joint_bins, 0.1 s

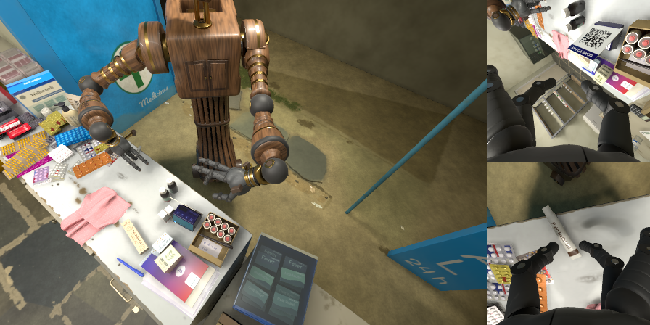R joints -4 64 117 76 -104 -12, 371 -416 47, -18 12 -98, 78 62 -6, 32, tips 0 -26 145, 23 102 129, 0 24 147, -23 102 129. L joints 78 -6 29 -125 103 72, 729 -27 297, -13 -81 -58, 58 41 -71, 40, tips 0 29 145, 23 -102 129, 0 -28 146, -23 -102 129. Torso joints 789. Camera 1049 -4 978, -51 12 -85, 15 99 5

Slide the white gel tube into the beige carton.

126 133 131 133 129 108 66 128 128 128 128 128 128 128 128 128 128 128 128 128 128 128 128 128 128 80 128 128 128 128 128 128 128 128 128 128 128 128 128
